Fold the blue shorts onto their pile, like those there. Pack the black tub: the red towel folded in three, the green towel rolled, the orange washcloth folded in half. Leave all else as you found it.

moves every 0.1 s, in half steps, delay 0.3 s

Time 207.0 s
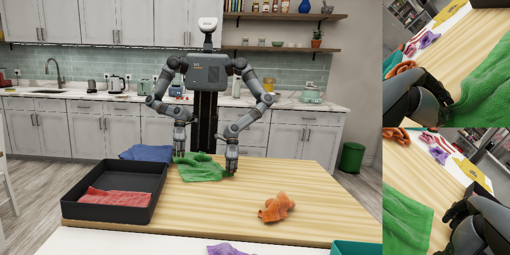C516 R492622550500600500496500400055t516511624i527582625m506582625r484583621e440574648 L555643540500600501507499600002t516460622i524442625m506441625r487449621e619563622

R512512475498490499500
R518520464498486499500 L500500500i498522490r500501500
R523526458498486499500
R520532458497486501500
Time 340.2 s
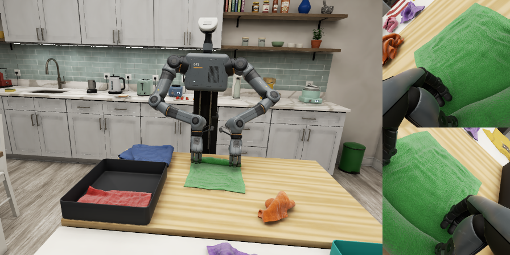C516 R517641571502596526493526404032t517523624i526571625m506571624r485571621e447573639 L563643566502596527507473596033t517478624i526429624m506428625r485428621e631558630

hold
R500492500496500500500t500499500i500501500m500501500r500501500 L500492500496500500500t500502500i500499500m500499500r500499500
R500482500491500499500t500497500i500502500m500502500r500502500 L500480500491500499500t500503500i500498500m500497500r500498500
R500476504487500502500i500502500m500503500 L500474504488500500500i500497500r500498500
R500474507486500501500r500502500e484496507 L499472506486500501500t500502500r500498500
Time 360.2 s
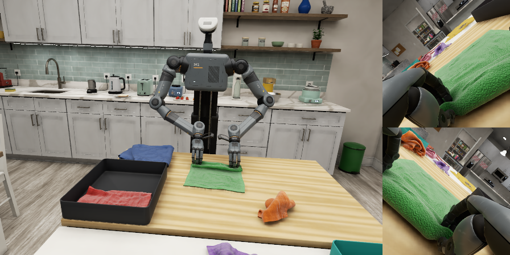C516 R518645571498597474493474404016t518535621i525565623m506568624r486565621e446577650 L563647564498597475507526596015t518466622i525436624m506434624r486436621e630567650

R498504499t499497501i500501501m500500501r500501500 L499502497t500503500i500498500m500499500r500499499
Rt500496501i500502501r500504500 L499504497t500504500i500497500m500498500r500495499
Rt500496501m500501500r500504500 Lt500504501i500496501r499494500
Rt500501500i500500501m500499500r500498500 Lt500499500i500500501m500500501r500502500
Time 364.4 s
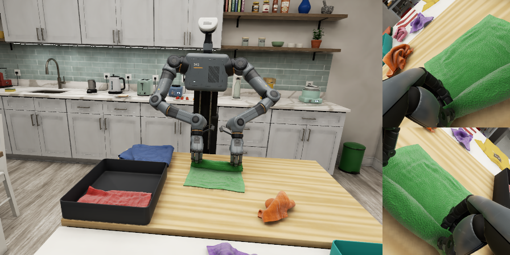C516 R516637560502597524493524403009t518537622i525561624m506562624r486557621e450571633 L563638554502597524507476597005t518462622i525442623m506439624r487444621e628557624

R496504475520500498500 L497502477520500498500m500506498
R497504473520500498500i499490497 L498504476519500499500
R498506476519500499500m500495499 L498506476519500499500
R498508476519500499500 L500506477520498498500
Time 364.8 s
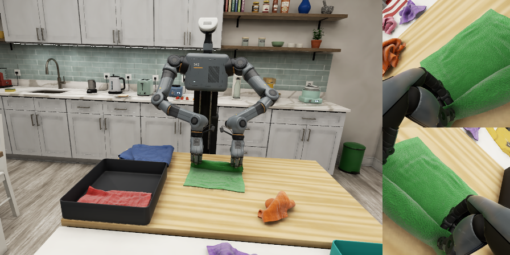C516 R516637556503593538493538408008t518536623i525560624m506561624r487556621e455568627 L562638550503593538507462592005t518462622i524442624m506439624r487445621e623555617

R498508476519500499500t501516494m500494498r500499500 L499508478520498498500
R497508477519500499500i499490496 L499508478519500499500i499508497
R496508479517500498500 L498508480517500498500
R498508483514500499500 L498508483514500499500r500501500
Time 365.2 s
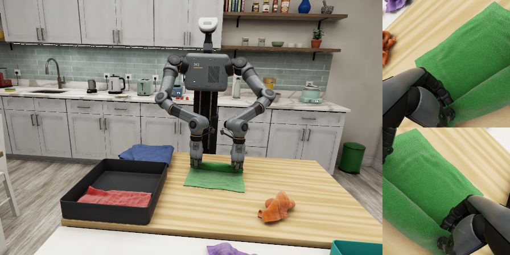C516 R516638551504587550494550413008t517536623i525560625m506561624r487556621e460565621 L562639546504587549506450587005t518462622i524443624m506440624r487445621e617555611

R498506487510500499500i499490497 L499506490510500499500
R500504493507500500500 L500504493505500499500
R500502496 L499502497503500499500
Lt501486495
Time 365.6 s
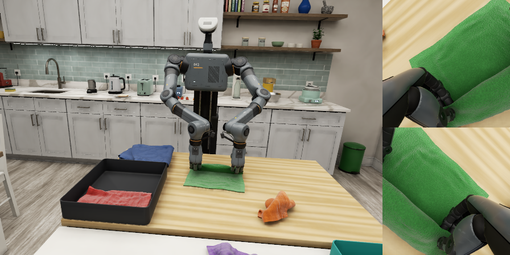C516 R515640547504579561494561421007t517536623i525560624m506560624r487555621e471560614 L561641542504580560506440580005t518462622i524443624m506440624r487446621e606554604

hold
hold
hold
R500500500496500500500 L501500498497500501500m500506498
R498500499491502499500 L501500498493500500500
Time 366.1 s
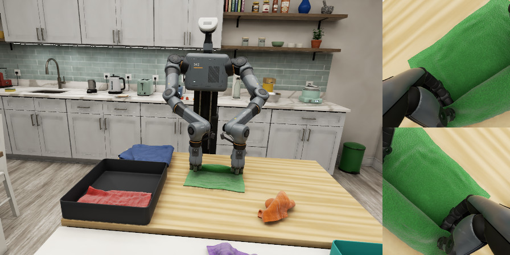C516 R515640547504579562494562422007t517536623i525559625m506560624r487555621e473559613 L561642542504579561506439579005t518462622i524443624m506440624r487446621e604554604

R498500499487502502500t501512496i499493497m500496499r500501500 L501500498487500499500t500490497i500505499m500504499r500498500
R499500497485500503500t500502499i500499499m500500499r500505500 L501502498484500500500t499500500i500499500m500500499r499494500
R500500496483500502500t500493501i500505500m500504500r499509500e473508510 L502502497484500500500t499508501i501493501m500495500r499490500
R499500495481500501500t500495501i500502500m500502500r499507500 L500500496483502502500t499506501i500495501m500499500r499494500
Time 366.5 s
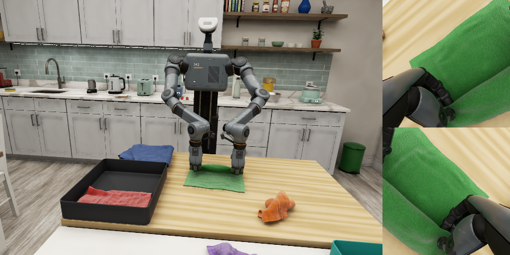C516 R515640546505582557493557418008t517536623i525560625m506560624r487555621e470560614 L561642541504582557506443582005t518462622i524443624m506440625r487445621e607554605

R501498494481500501500t500489500i501507500m500507500r499509500 L499500495483502502500t499511501i501491501m500494500r499492500
R500498496481500501500t500495500i500503500m500502500r500503500 L499500495481500501500t499504500i500497500m500498500r500498500e522500513
R500496493481500501500t500493500i501507500m500506500r499507500 L500498493480500502500t500507500i501494500m500494500r499493500
R499498495480500502500t500498500i500502500m500502500r500503500 L500498493480500502500t500501500i500499500m500499500r500499500
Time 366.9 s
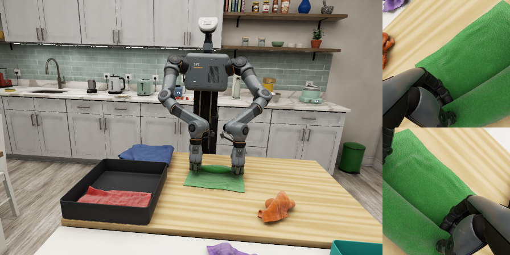C516 R515640545504588547493547412016t517531624i525563625m506563624r486563621e465562616 L562642540504588548507452588016t517469624i525437625m506437625r486437621e610555607

R500498493481500501500t500494500i501507500m500507500r499507500 L500498493480500502500t500506500i501494500m500494500r499494500
R500498493484500500500t500498500i500501500m500502500r500502500 L499496495483500502500t500501500i500499500m500498500r500499500
R500498496487500502500t500494500i501506500m500507500r499506500 L499498497487500502500t500506500i501494500m500493500r499493500
R499498497492500502500t500495500i500505500r500505500 L500498496493500500500t500507500i501494500m500494500r499493500
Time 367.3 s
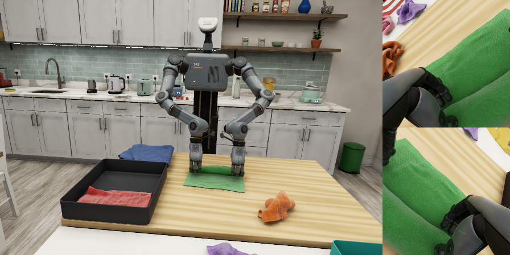C516 R515640543503595532493532406030t517523624i526570625m506570624r485570621e460565620 L561642538503594533507467594028t517475624i526431625m506431625r485431621e615556611

R498500499496500500500 L501500498496500500500t500506500
hold
R500500500
hold
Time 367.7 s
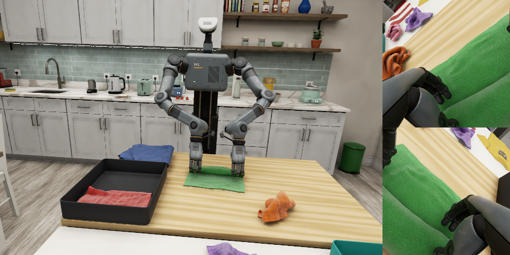C516 R515640542502597526492526404043t517518624i526576625m506576624r485577621e459566622 L561641537502596526507474596042t517482624i526424625m506424625r485423621e617556613

R500498500t500499500m500501500r500501500 L500498500t500501500i500499500m500499500
R500492500497500501500 L500490500497500501500
R500482500492500502500t500498500i500502500m500502500r500501500 L500480500492500502500t500502500i500498500m500498500r500499500
R501476503487500502500r500501500 L498474503487500502500
R503474506486498501500r500501500 L498472508485500503500r500498500
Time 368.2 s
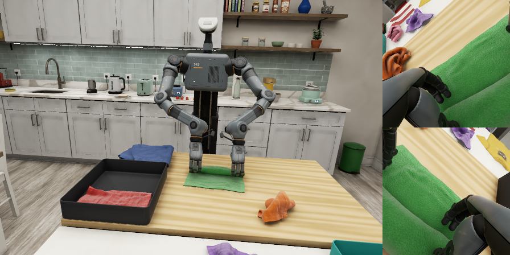C516 R515639541502597525492525403044t517517624i526577625m506577624r485578621e458566622 L561641537502597525507475596045t517484624i526423625m506423625r485423621e617556613

R501480510486498501500t500499500r500501500 L500480512484500500500
R501488514485500503500 L501488514484500500500
R501494519485500503500 L502494517485500503500
R501496522486500501500 L500496521485500503500
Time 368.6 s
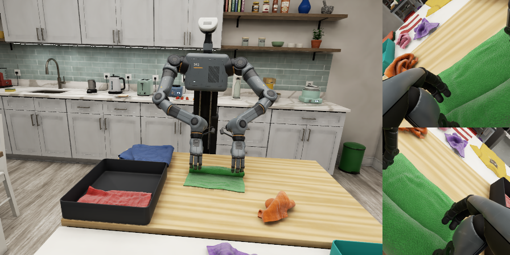C516 R515634542501599515493515401047t517515624i526579625m506579624r485579621e454567625 L561635537501599515507485599047t517485624i526421625m506421625r485421621e622556617

R504496525484500500500 L500496523483500502500
R503496527484500500500e480508523 L501496526484500500500
R502494529484500500500 L502496529486502501500
R502496532485500503500 L501496531485502503500e519504534
